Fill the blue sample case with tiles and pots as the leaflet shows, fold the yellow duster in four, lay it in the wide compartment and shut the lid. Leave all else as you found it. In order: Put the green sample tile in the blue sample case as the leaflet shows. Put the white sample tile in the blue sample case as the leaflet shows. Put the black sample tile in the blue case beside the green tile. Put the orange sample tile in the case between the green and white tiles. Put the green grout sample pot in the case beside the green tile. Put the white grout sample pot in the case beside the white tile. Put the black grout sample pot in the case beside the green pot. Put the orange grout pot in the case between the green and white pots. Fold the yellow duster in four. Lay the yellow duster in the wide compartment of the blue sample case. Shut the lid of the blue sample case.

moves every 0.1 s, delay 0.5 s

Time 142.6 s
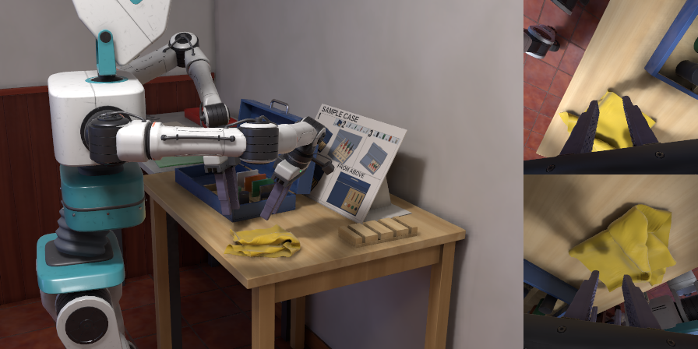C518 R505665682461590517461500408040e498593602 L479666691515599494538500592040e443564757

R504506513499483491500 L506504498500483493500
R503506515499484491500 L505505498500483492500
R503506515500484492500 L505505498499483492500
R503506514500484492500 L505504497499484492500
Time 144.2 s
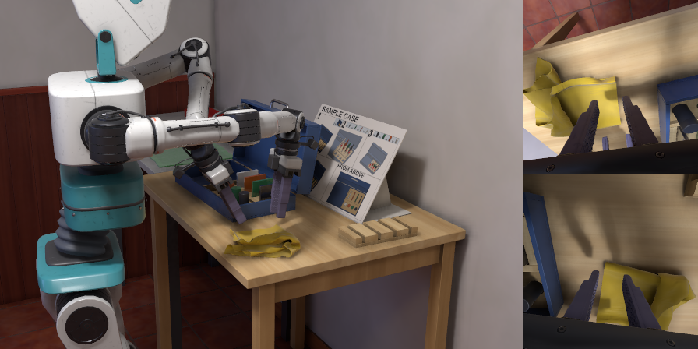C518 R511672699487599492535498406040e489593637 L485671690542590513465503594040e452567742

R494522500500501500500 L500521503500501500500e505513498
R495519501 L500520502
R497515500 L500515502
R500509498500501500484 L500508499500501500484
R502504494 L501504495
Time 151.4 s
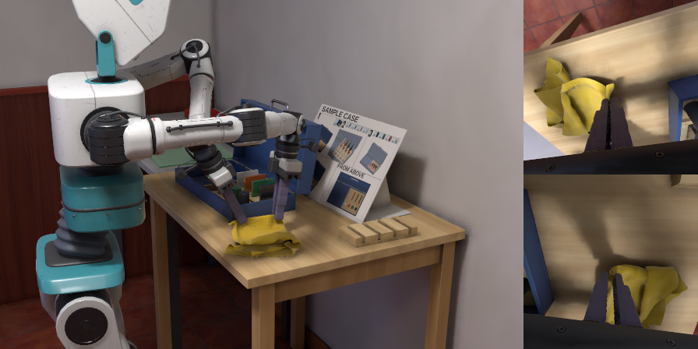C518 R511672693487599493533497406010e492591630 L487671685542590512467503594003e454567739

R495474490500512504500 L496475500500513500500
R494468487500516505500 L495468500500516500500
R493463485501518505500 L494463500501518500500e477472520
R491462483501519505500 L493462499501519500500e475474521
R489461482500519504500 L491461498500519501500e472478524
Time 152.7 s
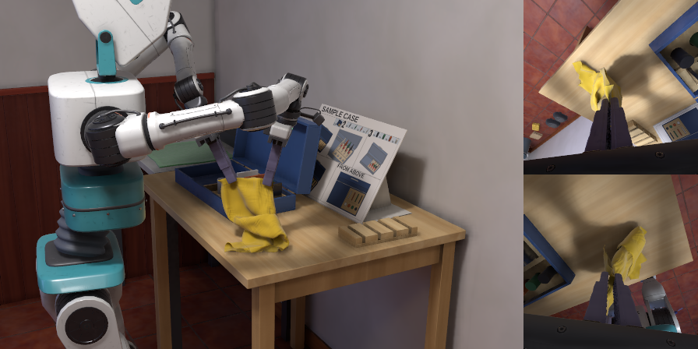C518 R502640680476597505480500402010e496574605 L481640684542590489520502598002e433549758

R472461477497519497500e480472475 L480461490496520502500
R471465476498519498500e478474475 L479466490496519502500
R469473475498519498500 L478473489495519501500
R466490475498519499500 L476489485493518498500
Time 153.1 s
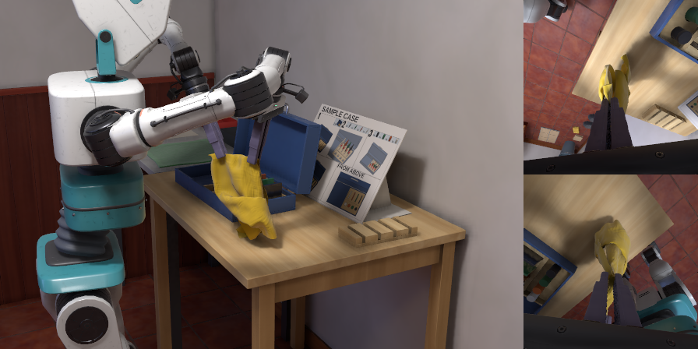C518 R493623671480597510453500412010e493563590 L474622681535590475547507588002e422549767

R465508476499518500500 L475507484492517496500
R471527480499514501500 L480528487495514497500e502517509
R480542486500510501500 L488543491499510500500e509515504
R493552495500506501500 L497552497503506502500e516514498
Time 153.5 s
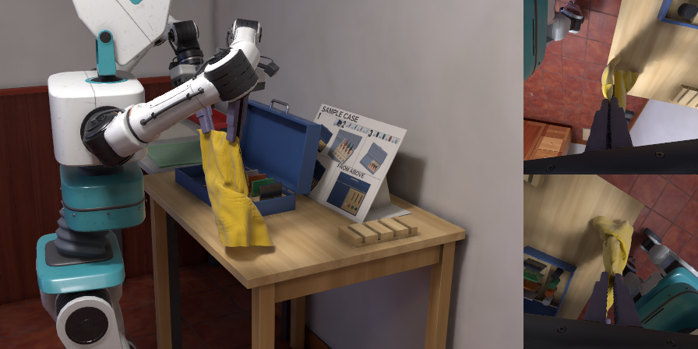C518 R482608662487598512432500427010e484552578 L466607677525589462568512573002e418551771

R506553503 L506554503506503503500e520513494
R520546510501500501500 L520548511506501502500e518514494
R533537517502500501500 L532538517505501501500
R543526522503500501500e514514515 L542526522504500499500
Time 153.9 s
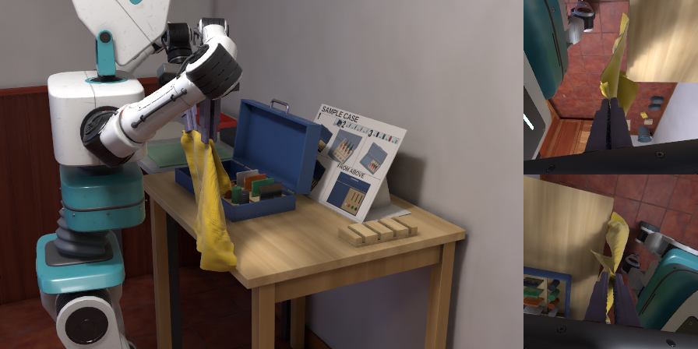C518 R467608651493599513414501450010e478550567 L455607671516584449586515550002e418558776

R548517524503500500500 L547517525503500497500
R549512525503500500500 L549513525502500497500
R550511525503500500500 L549512525502499497500
R551511525504500500500 L550512525502499496500e507510498
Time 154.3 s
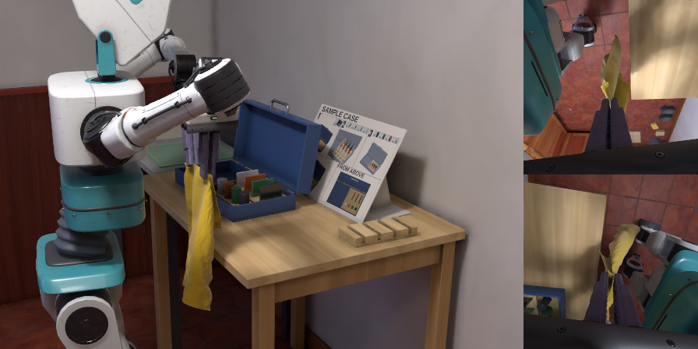C518 R468630651492599514411499454009e483557567 L457629672510588453588514545002e426564774

R550511526504500500500 L549512526502500496500e509508495
R550511526503500501500 L549512525501500496500
R550511526503500501500 L549512525501500496500
R549511526504500500500 L549512525502499497500
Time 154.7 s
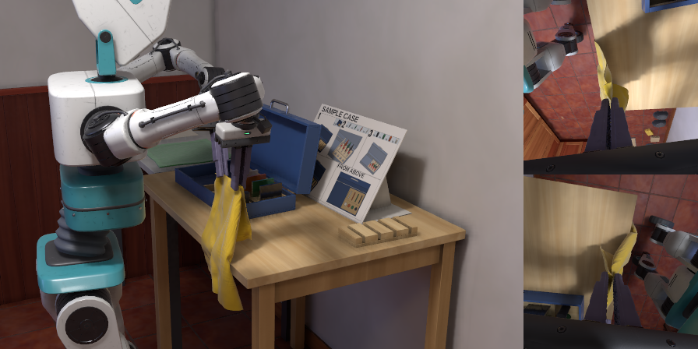C518 R487639661490598517411499454009e489564575 L477638682511590457589511545002e429571774

R546510524504500500500 L546512523502499497500
R537508519 L536509517501500497500
R526505514502500500500 L524506512501500497500
R513501508 L512502506
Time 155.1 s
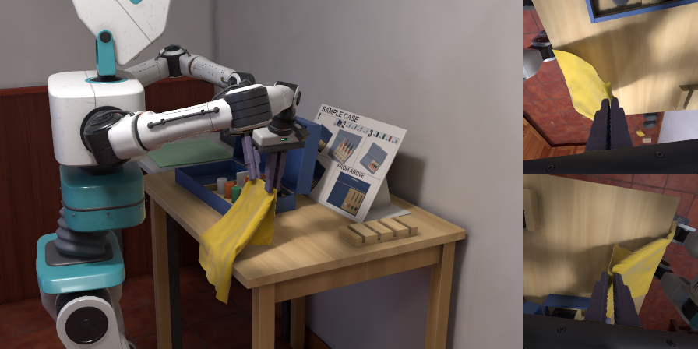C518 R509644672488597521411499454009e494571586 L498644693515590459589506545002e434576772

hold
R500499500 L501499500
hold
hold
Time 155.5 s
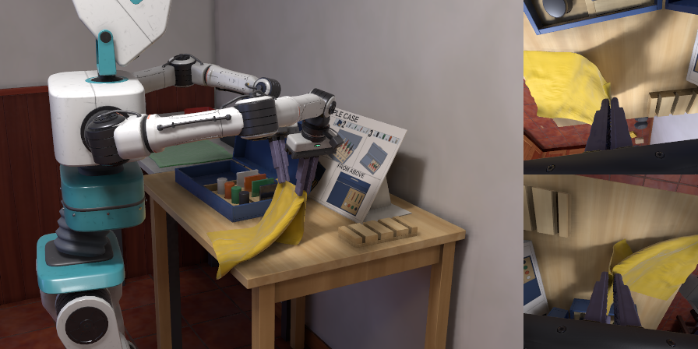C518 R528650681486596525411499454009e497579601 L517649703518590460589502545002e440582767

hold
R500499500
R500499501
hold
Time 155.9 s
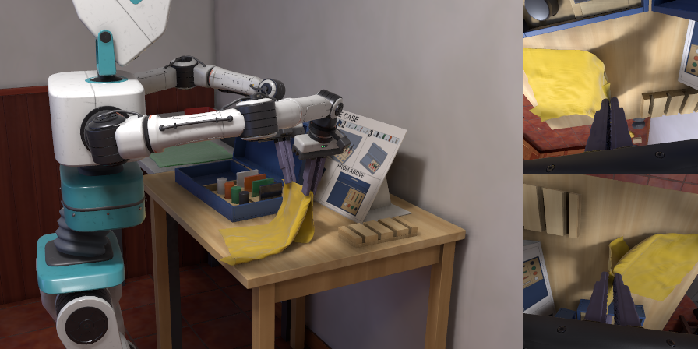C518 R531650683486595526411500454009e497580604 L520650704520590461589500545002e441583766

hold
hold
R492502496500502500500e499492490 L494502497500502500500
R483504492500505500500e499491479 L487505494500505500500
R472505487500508500500 L478508490500508500500
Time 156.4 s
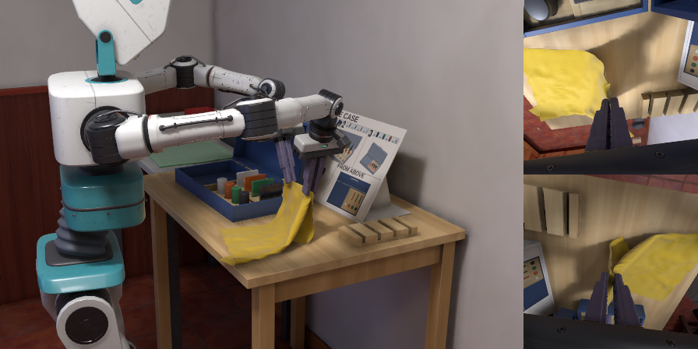C518 R531650683486595526411500454009e497580604 L520650704520590461589500546002e441583766

R465508485500509500500 L471511487500510500500
R462513484500508500500 L468515486500509500500e491501509
R461517485500506501500 L467519487500506500500
R463520487500503501500 L467523489500503501500
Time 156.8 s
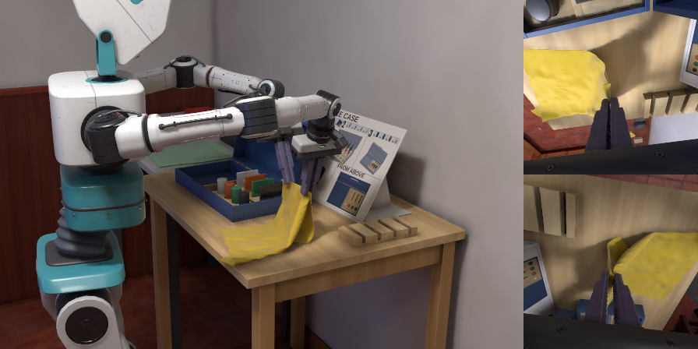C518 R529651682487596526410500456009e497579603 L519650703519590461590500544002e441583766

R466522489500501501500 L467526490
R470523491 L470525491
R474522492 L473524491500501500500
R477520493e500503498 L478522493
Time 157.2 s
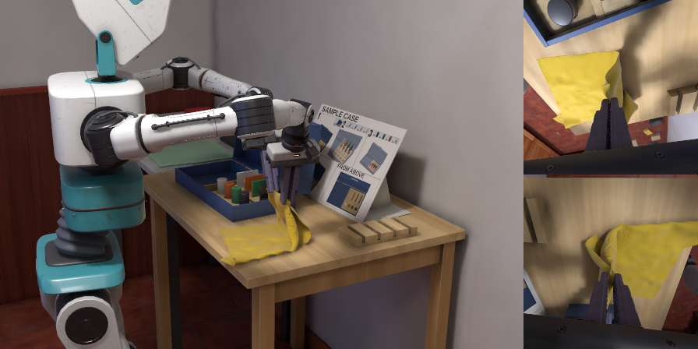C518 R514655676491596528405501468009e496576589 L506656698514590459595500532002e438584770

R480519493e500501499 L480520494
R482518494 L481519494
R482518495 L482519494
R484517495 L484518495
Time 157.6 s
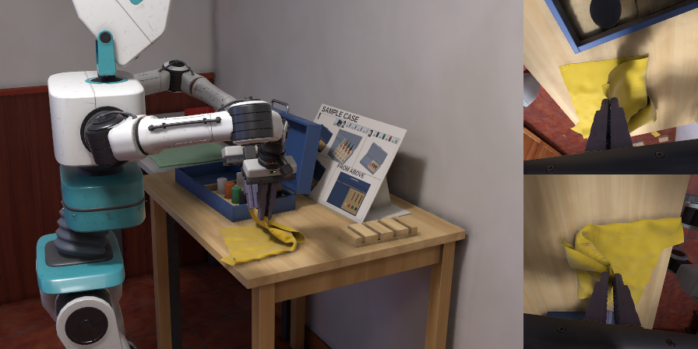C518 R500664671491595528405500470009e495577582 L493667694513590459595500530002e434587774

R487514496500500500517 L488514497500500500524
R493508498 L493508498
R498502499
hold
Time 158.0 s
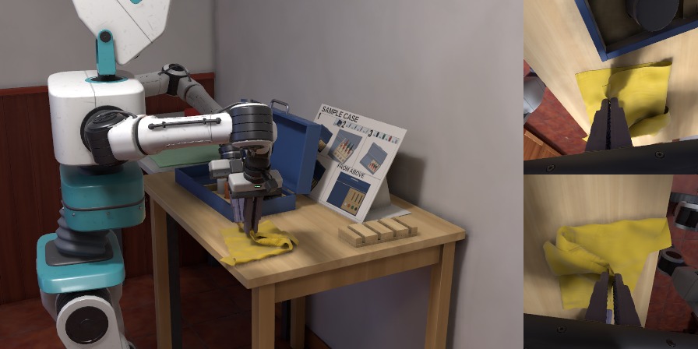C518 R491673669491595528405500470009e495578580 L484675691513590459595500530002e432590775

hold
hold
hold
hold
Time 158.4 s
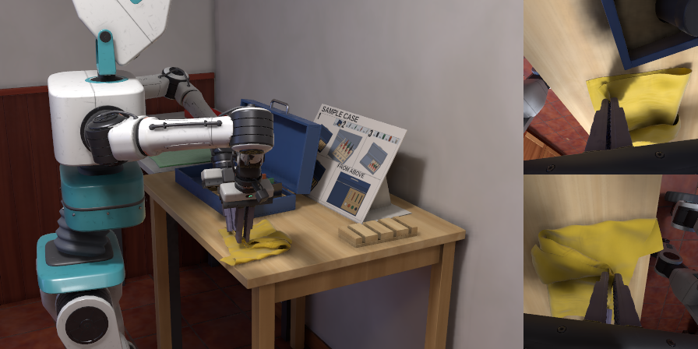C518 R487678667491595528405500470009e495581580 L480680689513590459595500530002e431593776

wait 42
R499500500 L499500499
R492498498 L492498497
R485494495500500500514 L485494496500500500513
R487482496 L487482497
R494471499500499500500 L493471498500498500500e494481504
R504472505499493500500 L498471502501492501500
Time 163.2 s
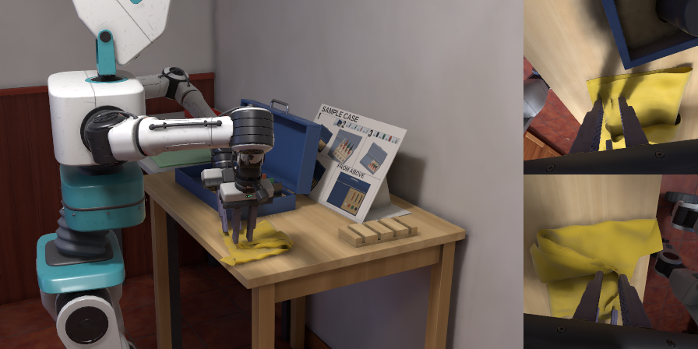C518 R487677667491595528405500470026e495581580 L480680689513590459595500530026e431593776

R510479511499486500500 L498478506502487503500
R513488516500482500500 L498487508502483503500
R513496516500481500500 L498494508502481502500
R513500516500481500500 L497497508503481502500
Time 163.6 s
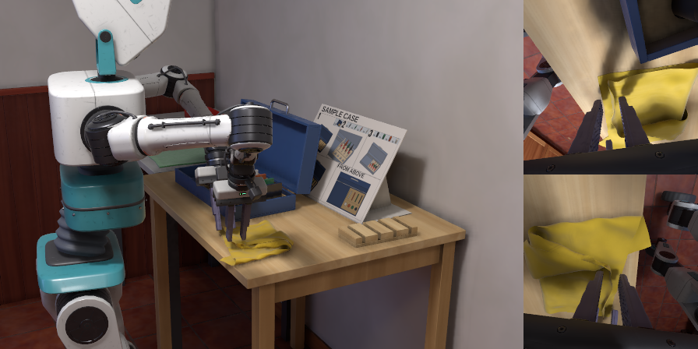C518 R482674666491595529405500470026e494578578 L475677688513590459595500530038e430591777

R514500516500481500500e505505522 L497498508503481503500
R514500515500480500500 L497497508503481503500
R514499515500480500500 L496497508503481503500
R513500515500481500500 L497498508502480502500
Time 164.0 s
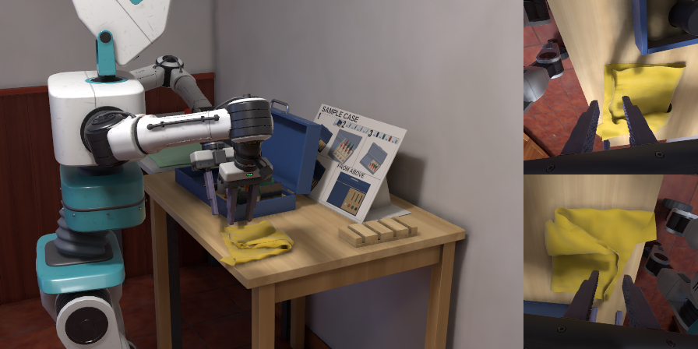C518 R486664670487596526411500454040e495576581 L474667690518591463589501546039e428584778

R512501516500482499500 L497499507502480502500e505494496
R511502516500483498500 L498500506502481501500
R510502517500483498500 L499500505501481500500
R507504517499484498500 L501502503500480499500
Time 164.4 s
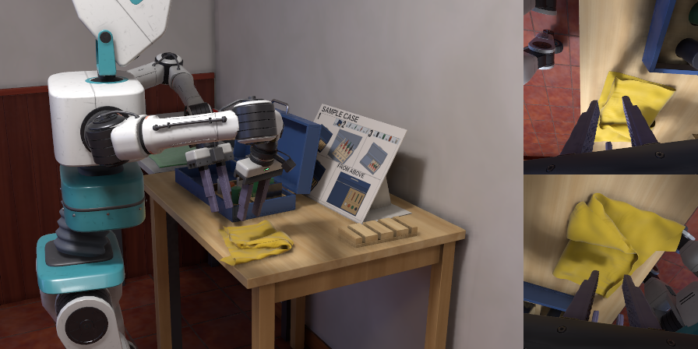C518 R492664677479596521429500430040e497579591 L473666694524593473572502570039e428581778

R505504517499486497500 L502504502500480499500
R504505517499487496500 L502505501499481498500
R503506517498488496500 L503505500499481497500
R502507517498488496500 L504505501499481496500e512507490
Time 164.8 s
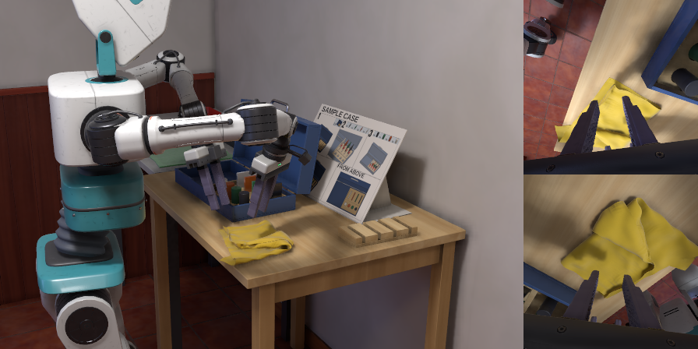C518 R497664684475596514451500413040e498583603 L472665697528595484548501588039e430580776

R502507518499488496500 L504506501499481496500e513507488
R502506517499488497500 L503506500499480496500e514508488
R502506517498488497500 L503506500499480497500e514511487
R503506517498488496500 L503505500499481497500e513510488
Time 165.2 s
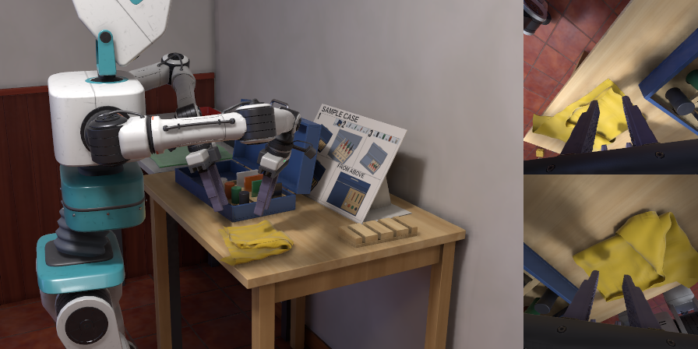C518 R499666691476597507471500404040e497586615 L472666698533594493521500598039e434582773

R502506517499489496500 L503505501499483497500e511510488
R502505513499491497500 L502504500499486497500e509508490
R501504509499494498500 L502503500499490498500e506504493
R501501505500497499500 L501501500500495499500
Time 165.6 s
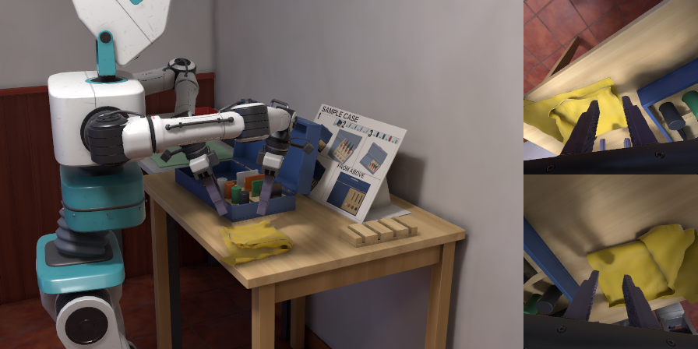C518 R500669699480598500489498401040e493588628 L474669698539592502491501600039e439585768

hold
hold
hold
R502508500 L503509501500499500503
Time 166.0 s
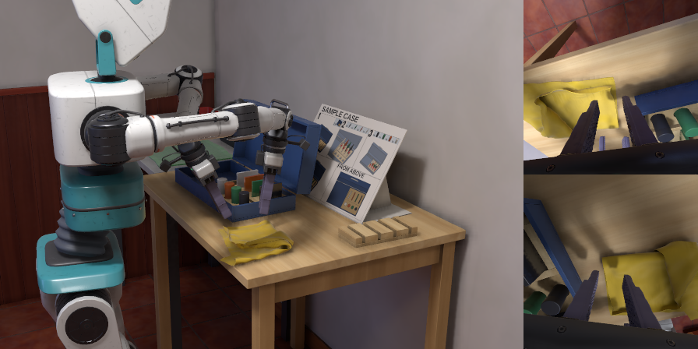C518 R501671705484599495506496400040e487590639 L475671698541590511467504594039e444590763

R503517500500499500500 L507517502500498500500
R503522500 L509521502500497500500
R502522500 L508521502500497500500
R502518499 L505518501500498500500
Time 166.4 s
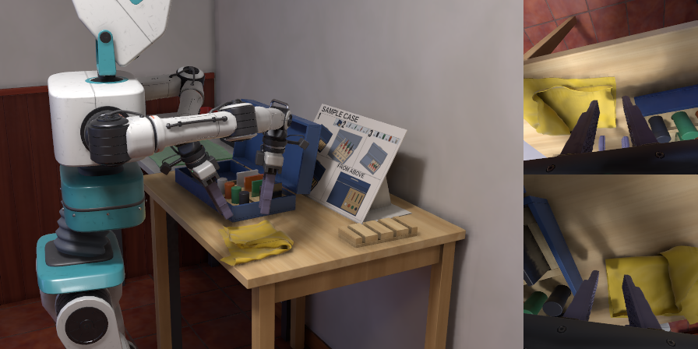C518 R501672707485599494508495400040e486591641 L475671698542590513462504593039e445590762

R501512499500500499485 L502512500500499500482
R500506496 L502505496
R500502492500500500469 L503504492499500500466
R501502489 L505504489
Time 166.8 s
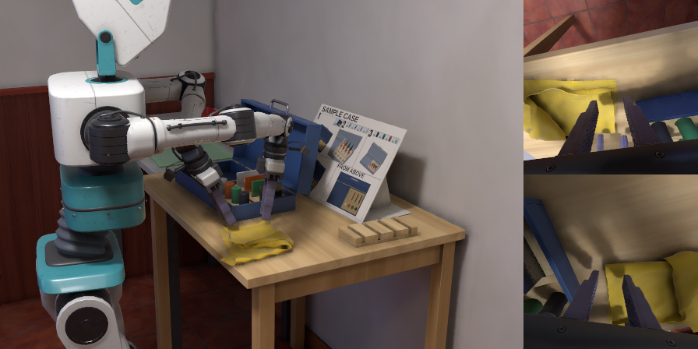C518 R502677707485599494509495401040e485595642 L478677699541590514460504591042e446594761

R502502488 L504504491
R501502494
hold
hold
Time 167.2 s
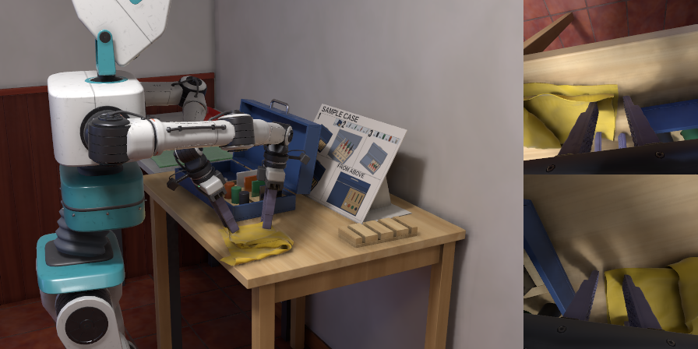C518 R503683706486599494509496401041e485597642 L479682699541590516458504590043e447597760

R501502499500500500494 L499504500500500501495
R501502499500500500494
R501502499500500501495
R501502499500500501495
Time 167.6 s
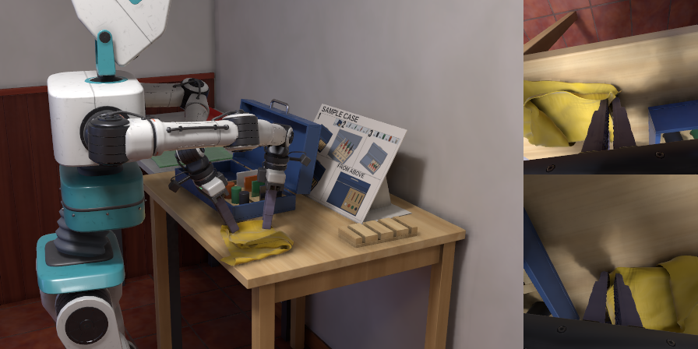C518 R503683703486599495509496401011e488596638 L481682695542590515458505590008e448598757

hold
hold
hold
hold
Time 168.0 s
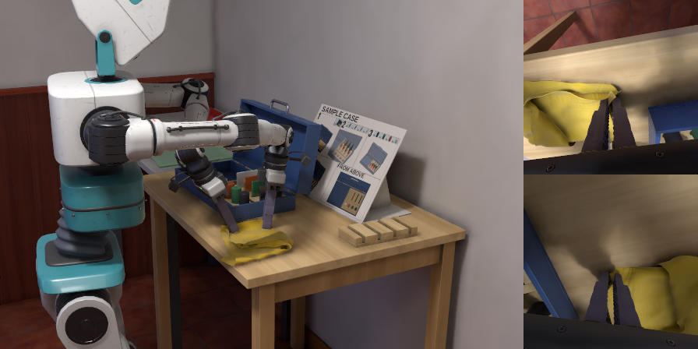C518 R503683702486599494509496401009e488596638 L481682695542590515458505590004e448598757

R500493496500501501500 L499496499500504501500
R499483492500503502500 L498485498501508501500e498485506
R499468488501505503500 L498469497501512500500e496473509
R497457484501507504500 L497457496501516500500e491466512
R496451482502508505500 L497452495501519501500e487464514
R495452481502509505500 L496452495502519501500
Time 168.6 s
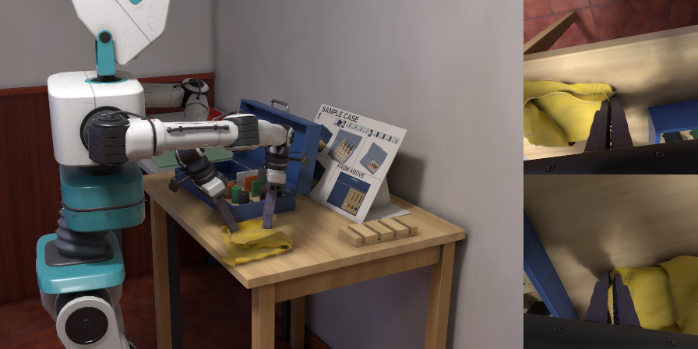C518 R503682702485599495509496401008e488597638 L481682695542590514458505591003e448598757

R494452480501510505500 L495453494501519501500
R491453480501511505500e504475470 L494454493501520502500
R490454480501512504500e501473468 L493456491500520502500
R488456478501513503500 L492457490500519503500
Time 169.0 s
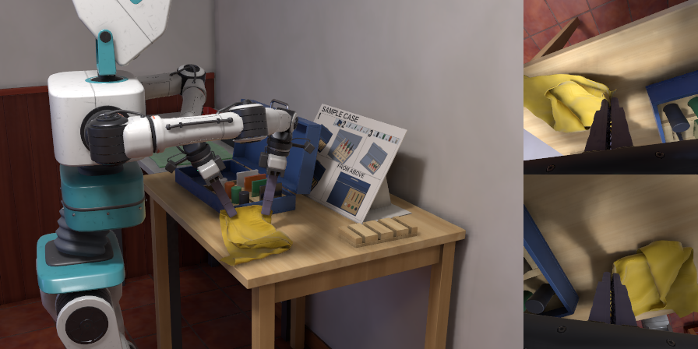C518 R502668696481598497501498400003e492589629 L480667694544590507478503597003e446588761

R486458477500514503500 L491458489500519503500
R485459476500515502500 L490460489499519504500
R483460476500516502500 L488462488499519504500e490487504
R482462476500516502500 L487463487499519505500e494488501
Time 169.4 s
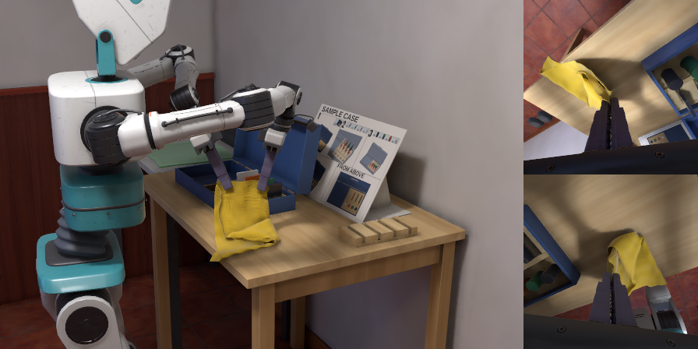C518 R499647688475597504485500401003e496578615 L478646691542591496507502600003e439575767

R481463475500517501500 L487463486499519505500e498491498
R480464475500518501500 L487464486498519506500e501493495
R479464475500518501500 L486465486498519506500
R479465475500518501500 L485466486499519505500
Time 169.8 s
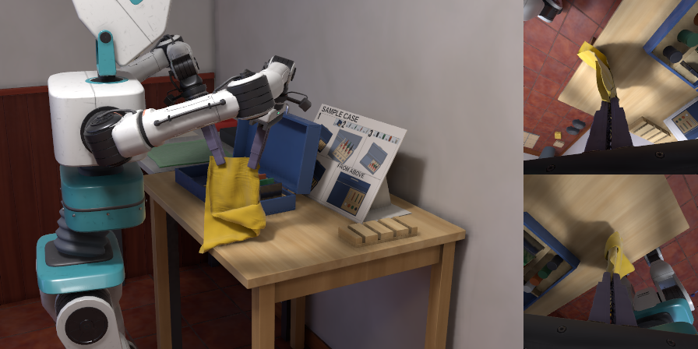C518 R493628678474596511464501407003e495567599 L473628686535592483535504594003e432567770

R477473474501518502500e480488464 L483473486499519504500
R473483474503518503500e479495461 L482483485499518504500
R470497475505518505500e480507457 L479499485500518503500
R470512477506517506500e480517456 L478514485500517502500
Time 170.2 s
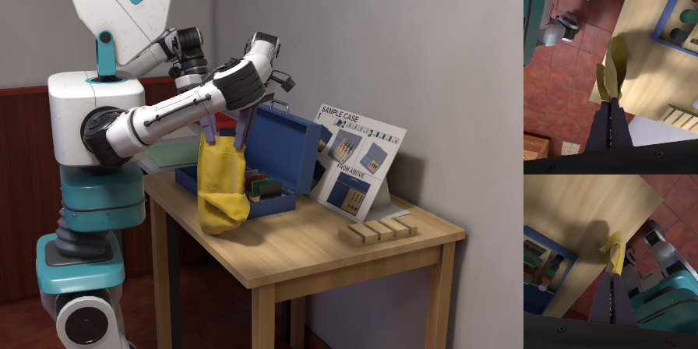C518 R486614668476596517443501418003e489559583 L468614681523594474556508582003e431563769

R476530483504513508500e487524464 L483532488501514505500
R485544489502509509500e495527477 L490545493502511508500
R497552497499505509500e504523490 L500552499503507510500
R507552503497502508500e513518505 L508553504503503511500
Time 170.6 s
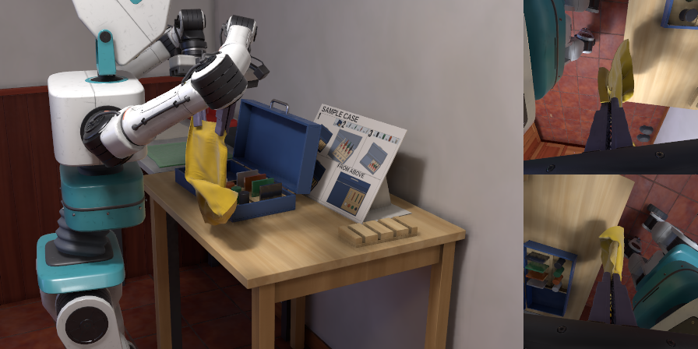C518 R473602656481594527421502439003e480554567 L460602674507594468578515561003e434560765

R520544510498500506500e518515514 L520545511503501508500
R533535517500499503500e519512518 L533536517503501504500
R543525521502500500500e518510521 L542525522502500500500
R548516524504501499500e517508523 L547517525502500497500
